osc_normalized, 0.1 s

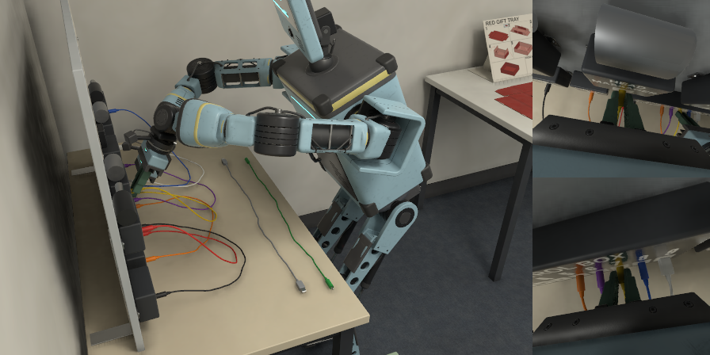R 665 -177 84, 56 0 -83, 0 -100 0, 11. L 668 77 255, 56 0 -83, -1 -100 0, 11. Base. Camera 744 1298 1007, -29 -80 -53, -93 35 -3

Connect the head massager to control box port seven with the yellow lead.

[-0.017, 0.005, 0.001, 0.003, -0.005, 0.000, 0.59, -0.020, 0.002, -0.001, 0.007, 0.004, 0.001, 0.59, 0.000, 0.000, 0.000]
